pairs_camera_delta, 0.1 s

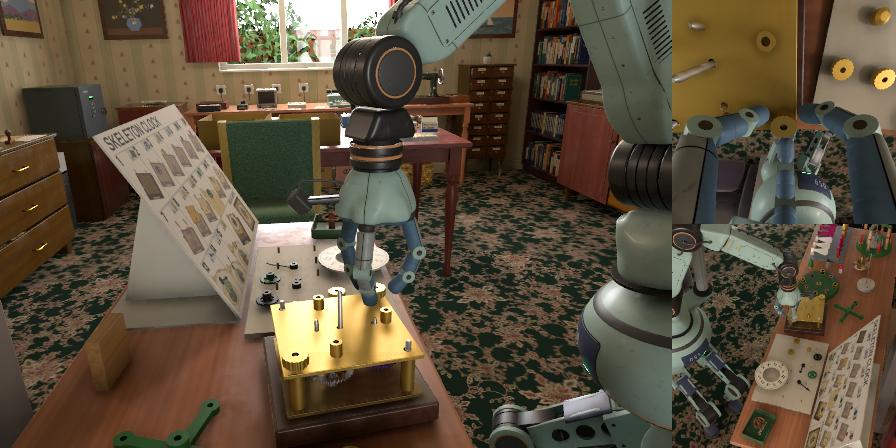R 49 76 589, 2 94 33, 34 -32 89, 35, tips 0 -26 147, 22 12 146, -22 13 146. Base. Camera 360, -2 -94 -33

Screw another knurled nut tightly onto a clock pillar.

position x=+0 y=-2 z=-1 grip=-1 thumb thumb_x=+0 thumb_y=+0 thumb_z=+0 index index_x=+0 index_y=+1 index_z=+0 middle middle_x=+0 middle_y=-1 middle_z=+0
